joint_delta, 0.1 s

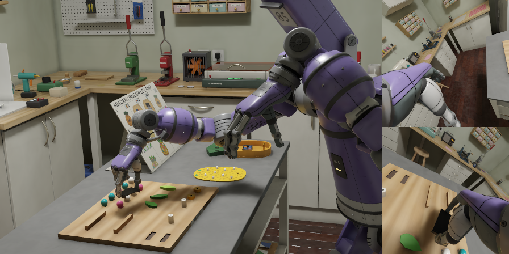R joints 52 50 -12 87 66 -73 -23, 549 -361 939, 1 -1 -100, 88 48 0, 38, tips 15 11 124, 15 84 125, 6 44 63, -11 42 56. L joints 107 60 -40 124 79 -110 54, 427 234 1220, 0 0 -100, -100 0 0, 96, tips 15 12 123, 21 -106 124, 4 -106 125, -13 -107 122. Torso joints 459. Base. Camera 954 1235 1569, -35 -90 -26, -93 37 -4

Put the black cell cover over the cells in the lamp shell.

R322585616609483549655485t501510500i501489500m500500500r500500500 L500500500500499500500500 B500500500
